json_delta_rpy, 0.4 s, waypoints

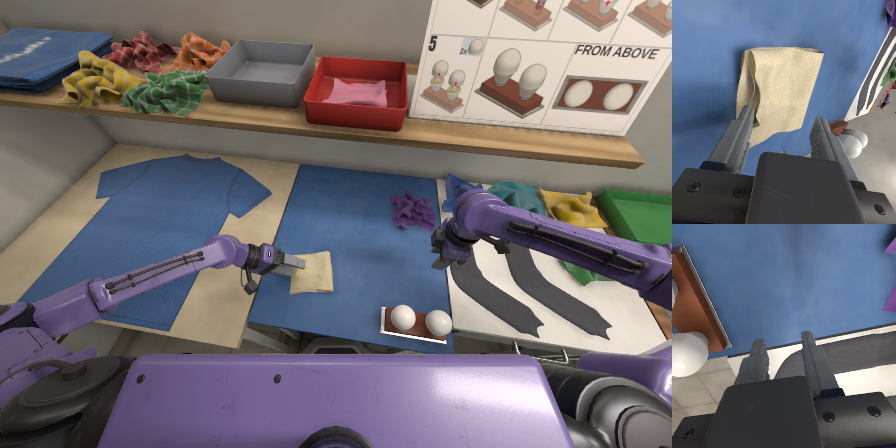R 368 -275 138, 0 0 -100, 98 -20 0, 36. L 374 125 52, 5 -75 -66, 4 -66 75, 60. Base. Head 0 57. Camera 120 0 695, 54 0 -84, 0 -100 0

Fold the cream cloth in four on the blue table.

{"right": {"position": {"x": -0.1, "y": -0.1, "z": 0.1}, "rotation": {"roll": -0.1, "pitch": 0.1, "yaw": 0.4}}, "left": {"position": {"x": -1.0, "y": 21.2, "z": 4.5}, "rotation": {"roll": 10.9, "pitch": 0.8, "yaw": -0.2}}, "head": {"pan": 0.1, "tilt": 0.0}}
